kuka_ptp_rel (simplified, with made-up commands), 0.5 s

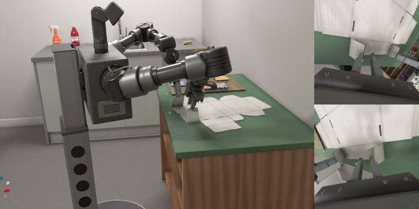R joints 109 33 -106 123 -48 9 4, 447 -84 83, 1 47 -88, -1 -88 -47, 24. L joints 108 34 -105 122 -49 10 2, 448 87 84, 0 -47 -88, -1 -88 47, 24. Torso joints 645. Base. Camera -154 -1461 652, 28 89 -35, 95 -31 -4

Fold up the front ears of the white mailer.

R: PTP_REL {A1 -6.85, A2 -4.19, A3 -0.18, A4 -2.28, A5 3.68, A6 -6.58, A7 -1.33}
R: GRIP(25.0)
L: PTP_REL {A1 -6.70, A2 -4.14, A3 -0.36, A4 -2.01, A5 3.81, A6 -6.59, A7 -1.14}
L: GRIP(25.1)
SET_torso({t1 1.9})
